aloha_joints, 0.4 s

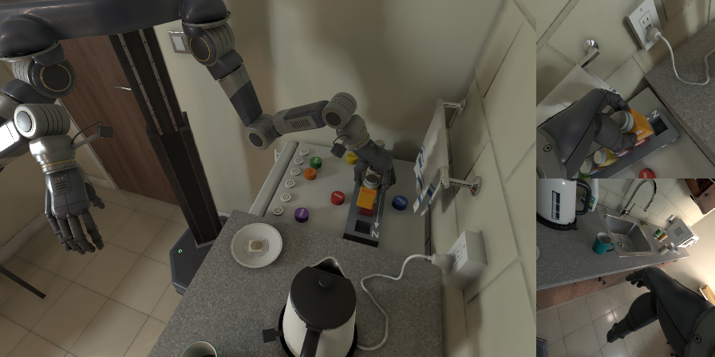R joints 52 63 -78 127 40 -97 59, 425 -158 302, 0 0 -100, 100 0 0, 96, tips 15 -12 123, 21 106 124, 4 106 125, -13 107 122, -28 104 102. L joints 43 31 -9 88 -3 -83 12, 482 517 206, 0 0 -100, -69 -73 0, 39, tips 15 -20 124, 24 -73 126, 7 -73 125, -10 -43 56, -22 -42 51. Torso joints 749. Base. Camera 910 113 791, -68 18 -71, 32 94 -7
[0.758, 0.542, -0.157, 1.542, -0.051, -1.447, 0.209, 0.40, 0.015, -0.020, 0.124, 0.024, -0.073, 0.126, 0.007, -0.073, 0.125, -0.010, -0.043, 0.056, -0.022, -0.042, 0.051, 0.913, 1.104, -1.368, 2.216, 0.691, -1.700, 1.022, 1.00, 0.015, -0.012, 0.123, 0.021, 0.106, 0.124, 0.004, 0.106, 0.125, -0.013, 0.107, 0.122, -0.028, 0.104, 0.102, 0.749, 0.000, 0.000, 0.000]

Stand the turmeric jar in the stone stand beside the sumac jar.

[0.700, 0.493, -0.168, 1.369, -0.131, -1.241, 0.347, 0.25, 0.017, -0.040, 0.119, 0.023, -0.062, 0.123, 0.006, -0.063, 0.122, -0.010, -0.044, 0.056, -0.021, -0.041, 0.052, 0.915, 1.103, -1.368, 2.219, 0.691, -1.701, 1.022, 1.00, 0.015, -0.012, 0.123, 0.021, 0.106, 0.124, 0.004, 0.106, 0.125, -0.013, 0.107, 0.122, -0.028, 0.104, 0.102, 0.749, 0.000, 0.000, 0.000]
